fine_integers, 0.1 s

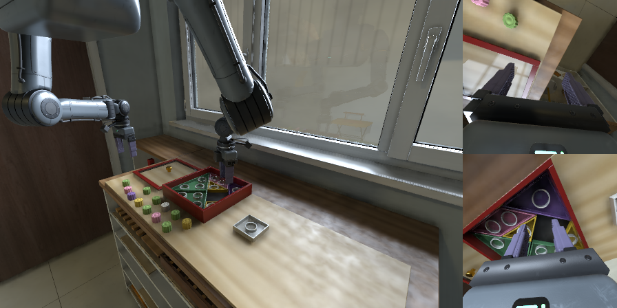R 376 -143 832, 0 0 -100, -53 -85 0, 46. L 270 359 870, 0 0 -100, 0 100 0, 94. Base. Camera -236 -567 1206, 79 51 -35, 55 -84 1
37559,-14255,83184,-30186,8620,-11,4621,27038,35949,87030,5,31415,-19,9400,0,0,0

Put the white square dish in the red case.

34548,-18477,83084,-29465,10833,-14,4621,27030,35959,87029,2,31415,0,9400,10,13,-1
